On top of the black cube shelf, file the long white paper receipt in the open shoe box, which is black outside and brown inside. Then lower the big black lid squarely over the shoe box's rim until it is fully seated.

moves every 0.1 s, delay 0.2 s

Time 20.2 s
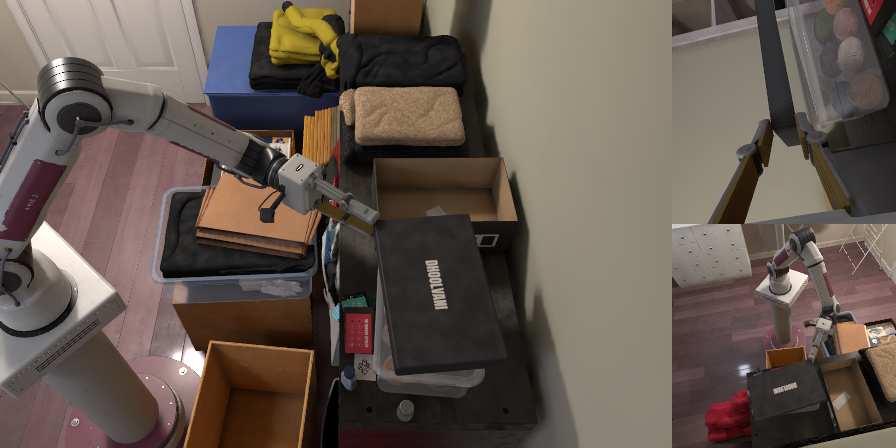C554 R517703402587500451500600500030

R492492503500478500500
R491493503500478500500
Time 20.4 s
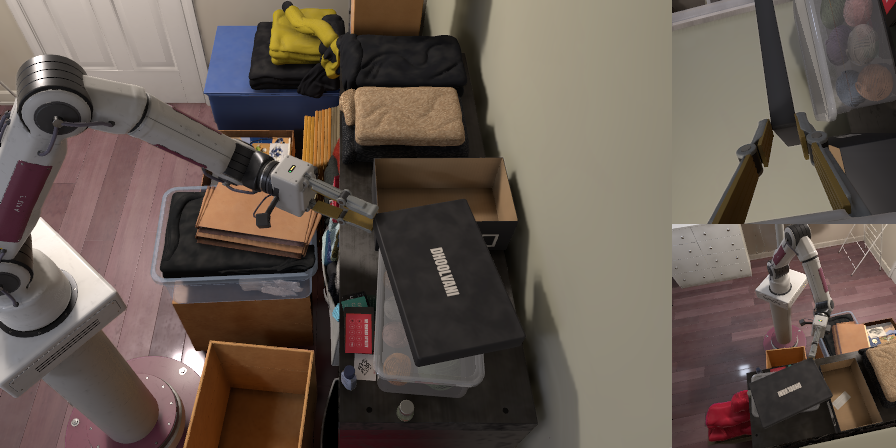C554 R516701403592499460500600500030

R491496503500478500500
R491496503500479500500
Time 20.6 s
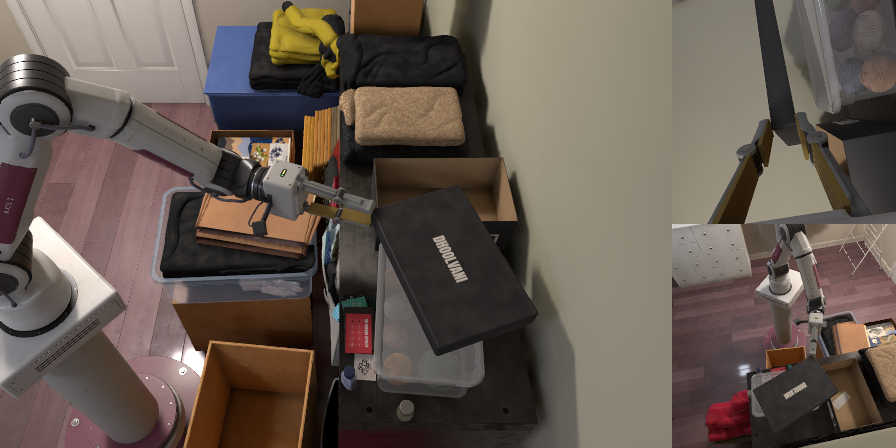C554 R514699404597500476500600500030

R491498503500479500500
R491498504499478499500
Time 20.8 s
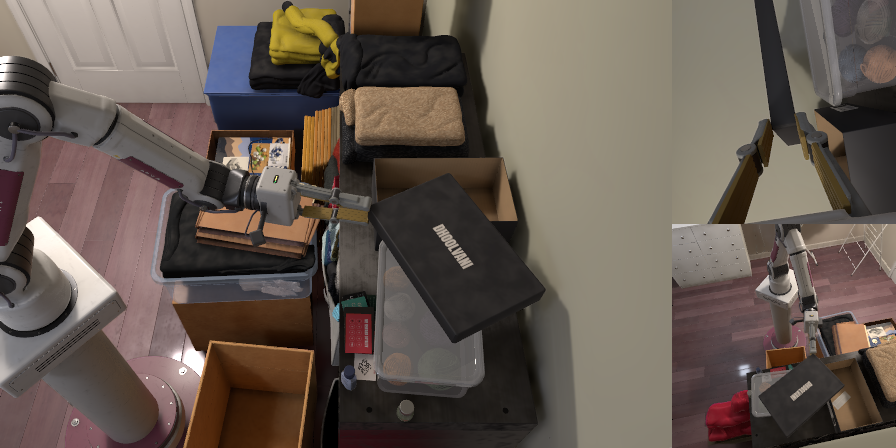C554 R513699404599500490500600500030

R491499504499478500500
R492499504500478500500
